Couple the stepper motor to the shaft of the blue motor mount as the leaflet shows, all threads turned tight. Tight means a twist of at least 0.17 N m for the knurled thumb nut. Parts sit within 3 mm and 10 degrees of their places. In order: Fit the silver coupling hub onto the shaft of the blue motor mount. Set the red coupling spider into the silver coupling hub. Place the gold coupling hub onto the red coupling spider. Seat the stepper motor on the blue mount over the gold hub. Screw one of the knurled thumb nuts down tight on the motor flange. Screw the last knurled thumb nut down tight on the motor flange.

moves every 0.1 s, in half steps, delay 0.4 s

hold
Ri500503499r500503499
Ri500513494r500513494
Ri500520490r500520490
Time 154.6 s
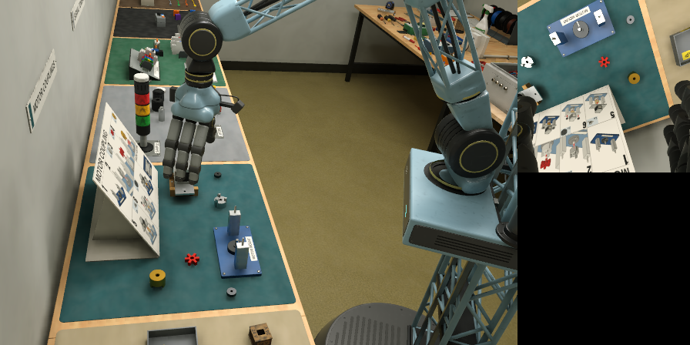C534 R479645491500600500472500404153t500408676i530590678m500590678r470590678e582528510

Ri500528482r500528482
Ri500522485r500522485
Ri500515489r500515489
Ri500508494r500508494
hold
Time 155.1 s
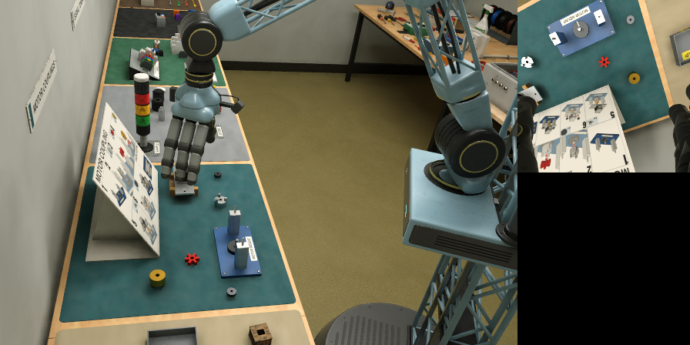C534 R479645491499600500472500404153t500408676i530601674m500590678r470601674e582528510

hold
R502500504500506500500t500504500m500497500
R502500510500512500500t500507500m500493500
R504500520500528500500t500510500m500490500
R509500532500546500500t500511500m500489500
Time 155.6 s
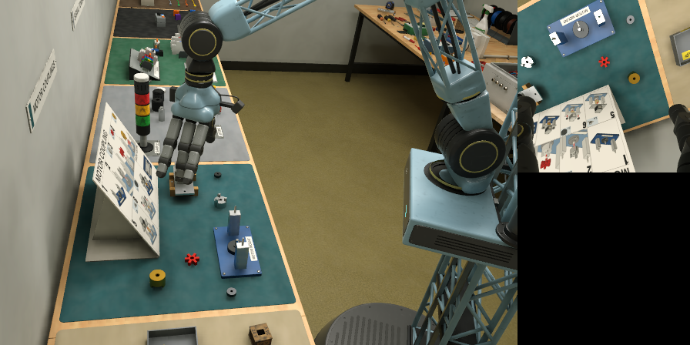C534 R479645491499600500472500404153t500407676i530624658m500590678r470624658e582528510

R513500546500564500500t500510499m500489499
R515500556500578500500t500508499m500489499
R515508562500586500500t500506499m500490499
R515520564500588498500t500506500m500490500
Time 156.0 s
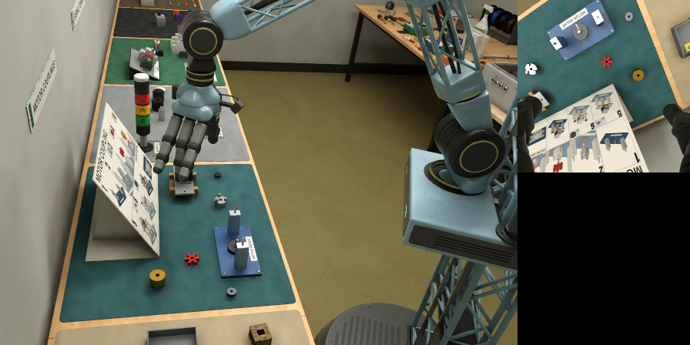C534 R480645493499600500459500409143t500416676i530624658m500581679r470624658e583528510

R515538564502588498500t500507500m500489500
R515556566502590500500t500508500m500488500
R517568564502590500500t500509500m500488500
R517572564500588500500t500509500m500488500
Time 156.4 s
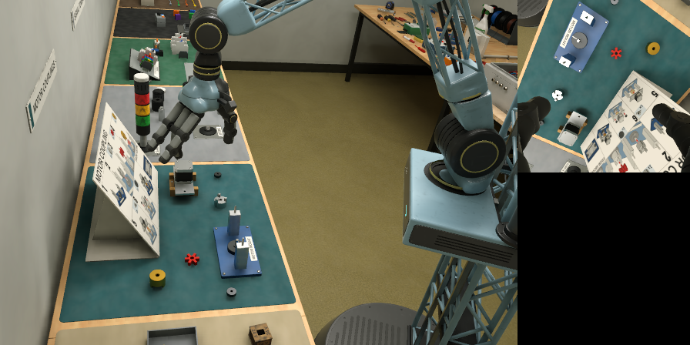C534 R483646505499600500417499445120t500425676i530624658m500568678r470624658e586526510

R515574564500588500500t500509500m500488500
R515574564500588500500t500509500m500489500
R517572562502590500500t500509500m500495500
R517574564502590500500t500509500m500496500
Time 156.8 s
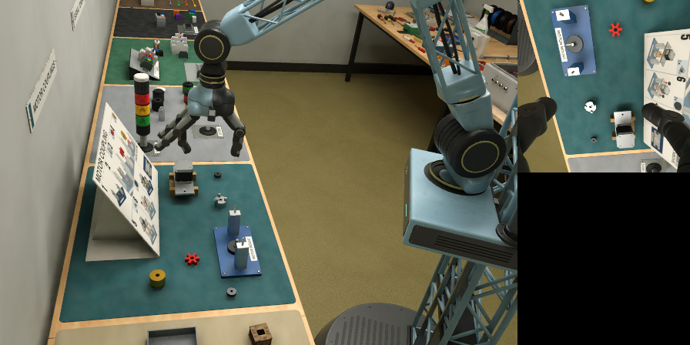C534 R486658518500600500400500506098t500433676i530624658m500555678r470624658e583528509

R515574562502588500500t500509500
R515574564502588502500t500509500
R515574564502588502500t500505500m500500501e456536491
R517572564502588500500t500508499i500499500m500486498r500499500e452542493
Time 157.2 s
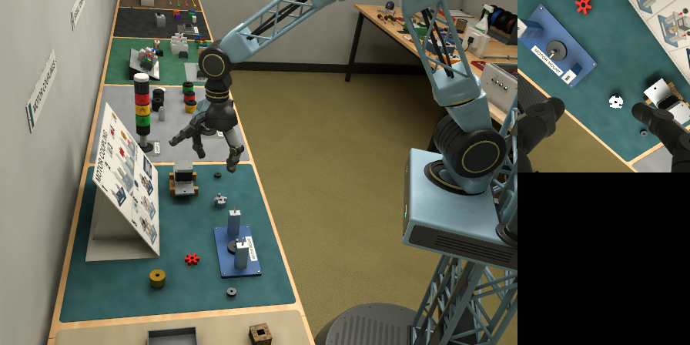C534 R488671529501600500418501558080t500441676i530624658m500544678r470624658e577532509

R517574560500584500500t500501500i500501499m500499500r500501499e450544497
R515574556500578502500t500504500e452546503
R513572546502564502500t500503500i500505496r500505496e454546507
R509572534502548500500
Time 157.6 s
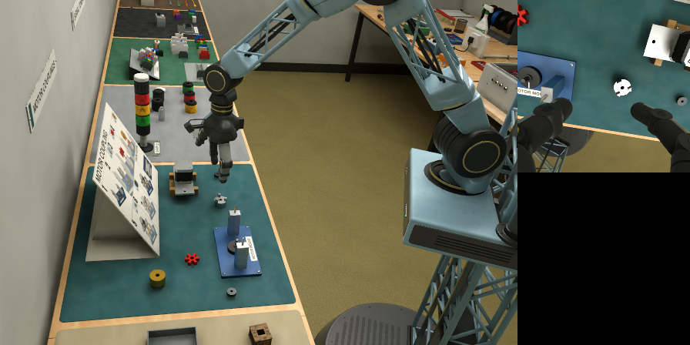C534 R492688544500600500476500597069t500451676i530624658m500543678r470624658e568539508

R504564520502528500500i500502498r500502498
R502556510500514500500
R502540502
R502526500
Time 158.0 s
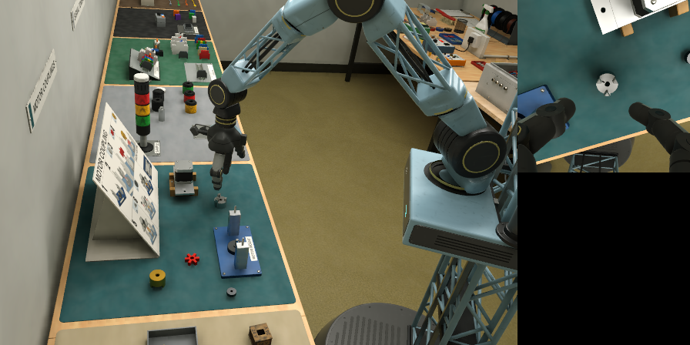C534 R494703554500600499528500596063t500455676i530624658m500541678r470624658e557548509

R502512500
R500504500
hold
hold
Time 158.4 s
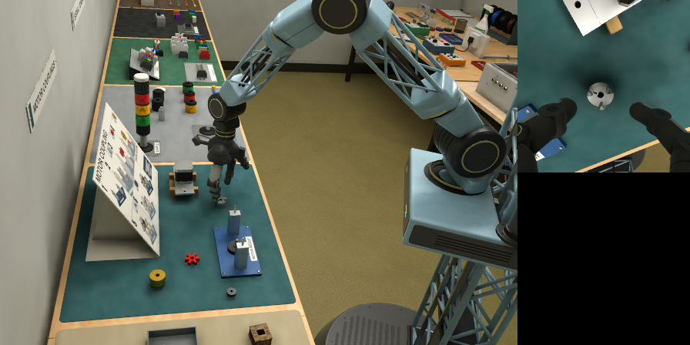C534 R495714556501600499537500593062t500456676i530624657m500541678r470624657e551556511

hold
R500506500t500504500m500496500
R500514498t500507500m500493500
R498528496t500510500m500490500
R498538496t500512500m500489500
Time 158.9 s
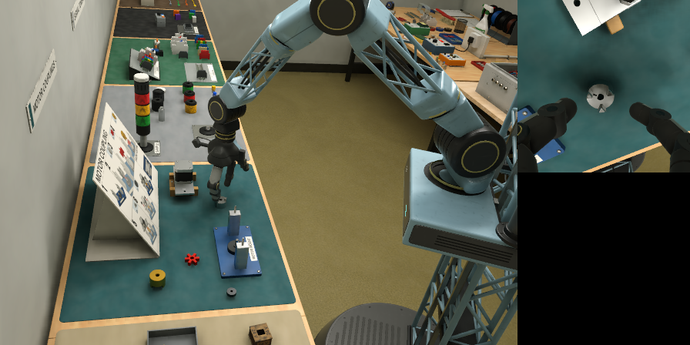C534 R495715556500600500537500593062t500456676i530624657m500541678r470624657e550557511

R498540496t500508500m500494500
R498534496t500504499i500499501m500494499r500499501
R498524498t500507498i500494505m500488497r500494505
R500516500t500512496i500493506m500481493r500493506
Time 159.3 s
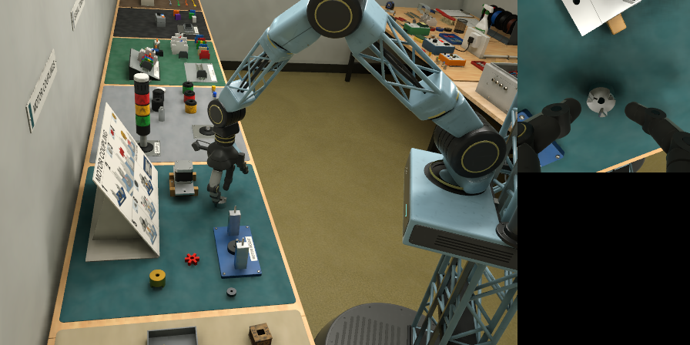C534 R494719556500600500537500593048t500462676i530625657m500534678r470625657e549558512

Rt500512497i500493506m500481494r500493506
R500502498t500514496i500492506m500481494r500492506
Ri500492506r500492506
Ri500492506r500492506
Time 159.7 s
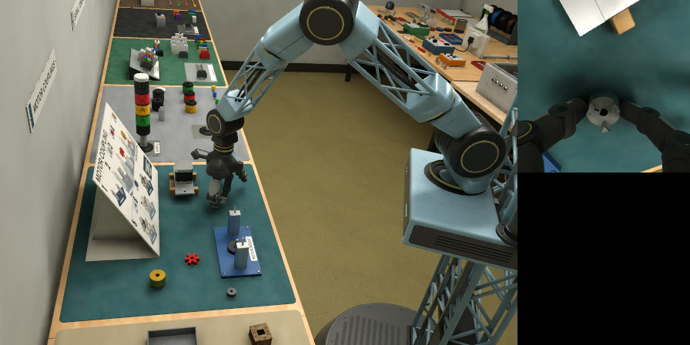C534 R494725556501600500537500593035t500469675i530622660m500527677r470622660e546563513

R500500500i500492505r500492505
R500490500i500492505r500492505
R500476498500496500500
R502448490500486500500t500512497i500494503m500480494r500494503
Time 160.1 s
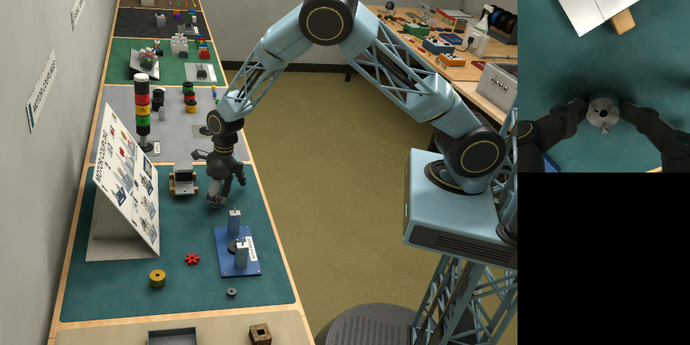C534 R494726556500600500537500593033t500470675i530613667m500527677r470613667e545563513

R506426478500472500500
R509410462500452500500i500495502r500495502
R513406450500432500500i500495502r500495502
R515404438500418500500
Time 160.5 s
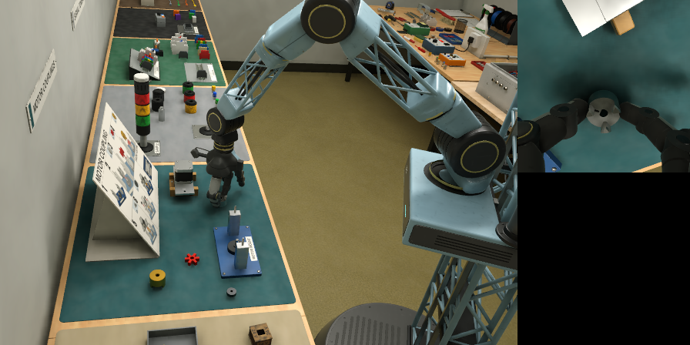C534 R494724555500600500536500593033t500470675i530605672m500527677r470605672e546562513

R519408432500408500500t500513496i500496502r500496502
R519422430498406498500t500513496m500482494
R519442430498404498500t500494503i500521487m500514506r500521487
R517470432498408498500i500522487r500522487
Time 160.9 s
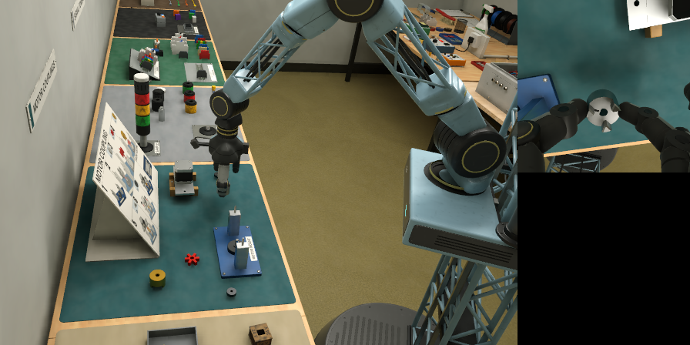C534 R496705547500600500497500600033t500470675i530598675m500526677r470598675e557549510

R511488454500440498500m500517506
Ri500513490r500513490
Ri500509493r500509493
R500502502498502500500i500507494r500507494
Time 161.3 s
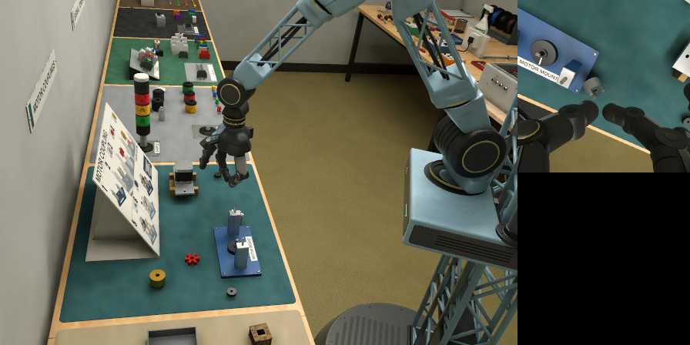C534 R500690533499600500435500576011t500480673i530605671m500514675r470605671e572536509

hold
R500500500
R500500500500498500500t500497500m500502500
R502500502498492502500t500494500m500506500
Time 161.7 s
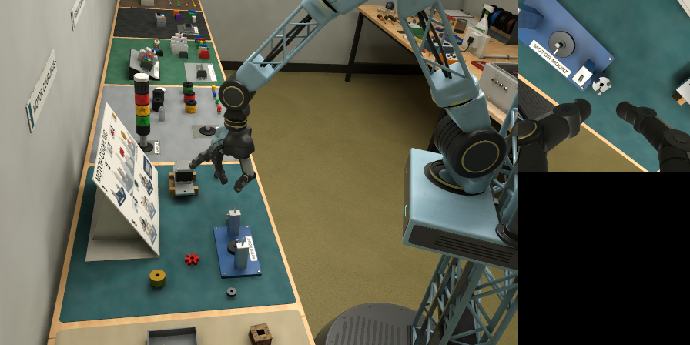C534 R501689529500600501423500563029t500473676i530621660m500525678r470621660e574534509

R504502506494482504500t500491500m500509500
R504508512488468508500t500489500m500511500
R504514514484460510500t500488500m500512500
R506524514482456508500e497510574
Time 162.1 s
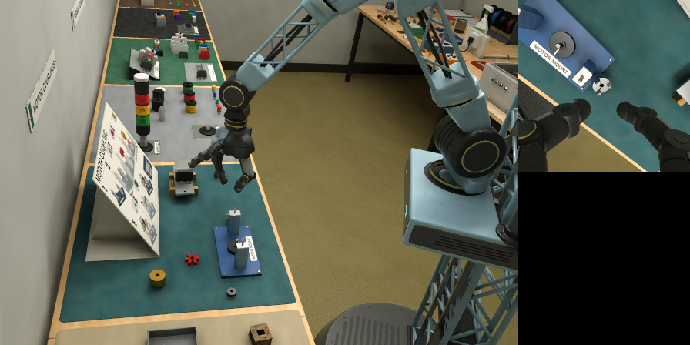C534 R501690528500600500422500563031t500472676i530625657m500526678r470625657e574534510

R506534512482456506500m500505500e487520576
R504542512480454506500e481528584
R504548514480454506500e478538594
R506556516478450504500e470552603
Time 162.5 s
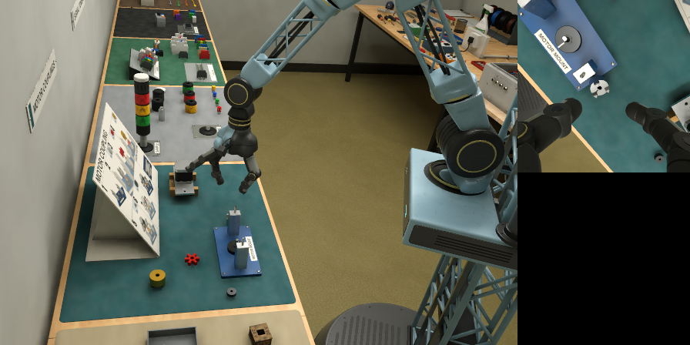C534 R502692530496600492410500543055t500460676i530625657m500538678r470625657e575533519

R504562514476450502500
R502562514480458500500
R502554510486470500500
R502538504492484500500
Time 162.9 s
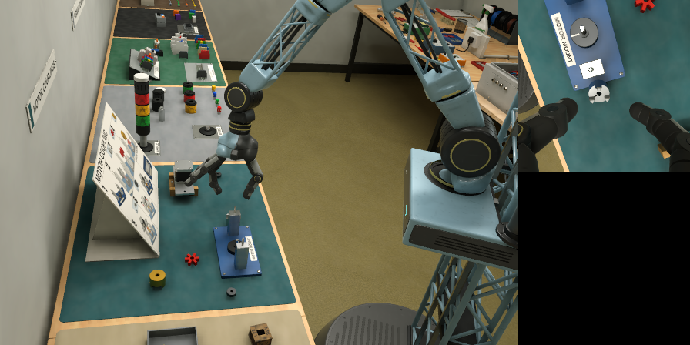C534 R503701532497598478401500511061t500457676i530625657m500541678r470625657e572539535

R502524500496494498500
hold
R500502500
hold
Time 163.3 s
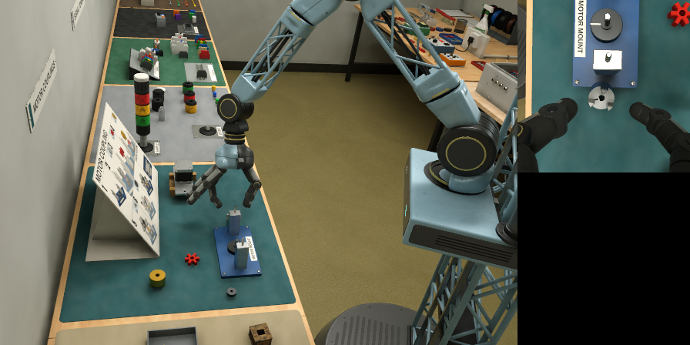C534 R504712535505594467401500483061t500457676i530625657m500541678r470625657e565551552

hold
R500508500t500502500m500498500
R502516498502498502500t500506500m500494500
R502528494t500509500m500491500
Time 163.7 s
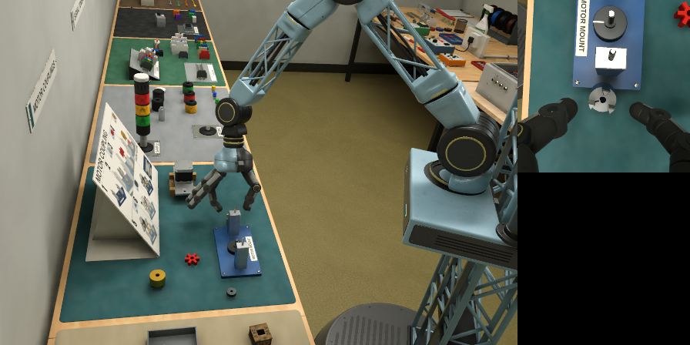C534 R504714535507594466402500482061t500457676i530625657m500541678r470625657e563554554

R504534490500500500500t500511500m500489500
R502538488t500508500m500493500
R502532490t500504499i500498501m500493498r500498501
R502522492t500501500i500501500m500499500r500501500
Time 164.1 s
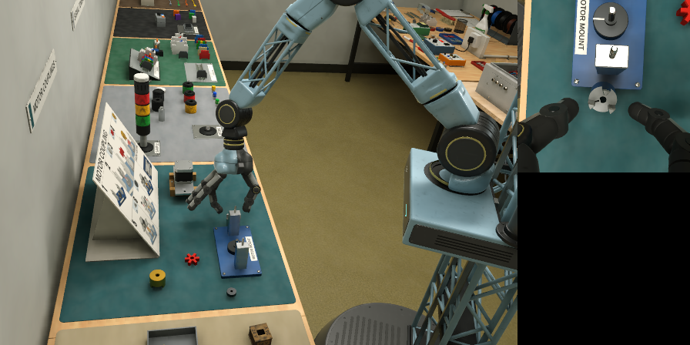C534 R504717535506594466402500482056t500459676i530625657m500538678r470625657e562555554

R502514494t500503500i500501500m500496500r500501500
Rt500502500i500501500m500497500r500501500
Rt500508498i500494505m500488497r500494505
Rt500513496i500492507m500481493r500492507
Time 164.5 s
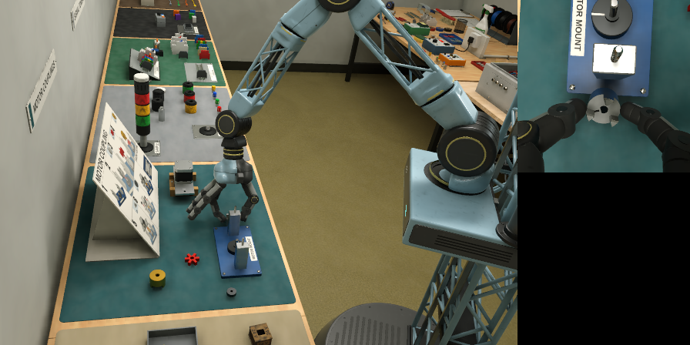C534 R504723532506594466402500482038t500468676i530623658m500529677r470623658e559559555

Rt500514496i500493506m500479493r500493506
Rt500515496i500492506m500479493r500492506
R500496502i500492506r500492506
R500492502i500492506r500492506
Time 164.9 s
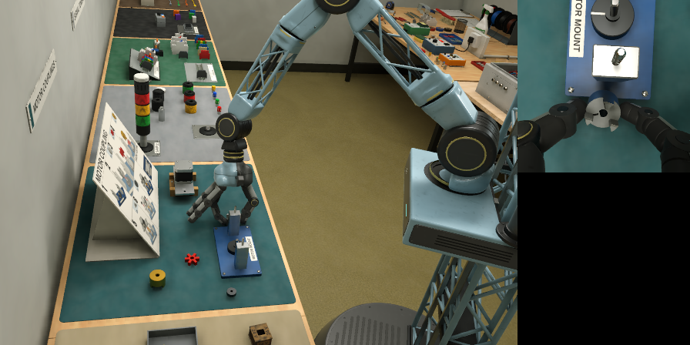C534 R505725532506594466402500482035t500469676i530622660m500527678r470622660e558560555

R500482502i500492505r500492505
R500472500i500492505r500492505
R500452500
R500432500i500494503r500494503
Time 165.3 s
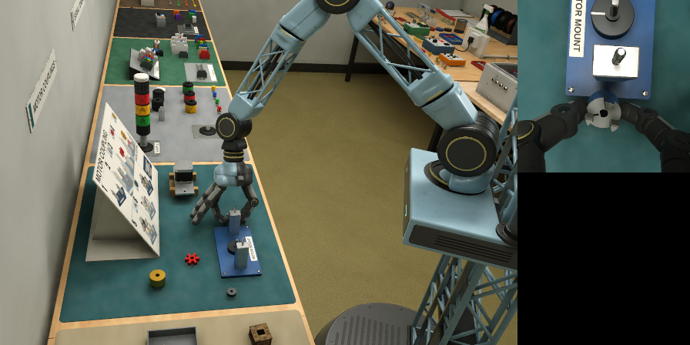C534 R505724532506594466402500482033t500471675i530613667m500527677r470613667e558560555

R500416502
R502410500i500495502r500495502
R500410498i500495502r500495502
R500414490504502500500
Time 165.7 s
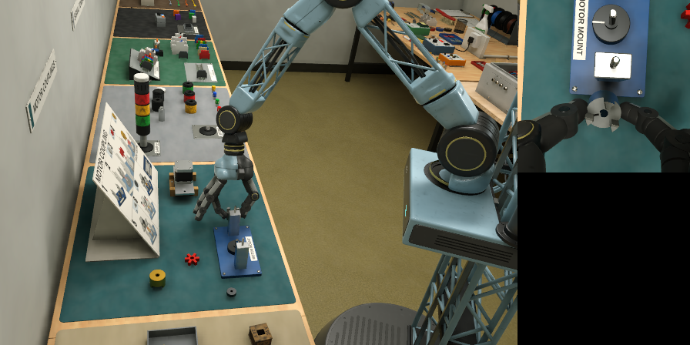C534 R504717532506594466402500482033t500471675i530605672m500527678r470605672e561556554

R503430470510508500500i500496502r500496502
R507448448518514502500
R511470428524518502500e526456412
R511486418528522502500e521466414
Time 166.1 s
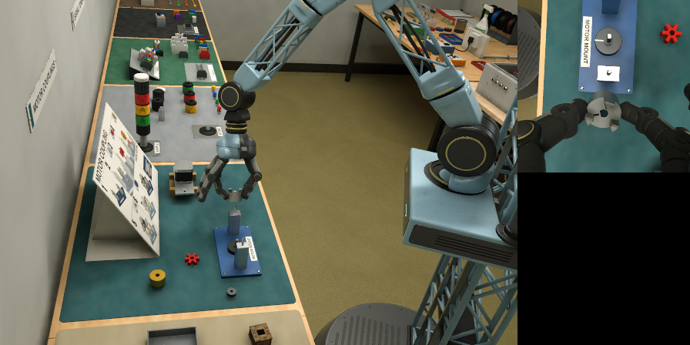C534 R505699532506594467402500482033t500471675i530598675m500527678r470598675e570545550

R511498414528524500500e511478416
R511508416528522500500e499488416
R509520426526518500500e487500422
R505540448518514500500e471514440
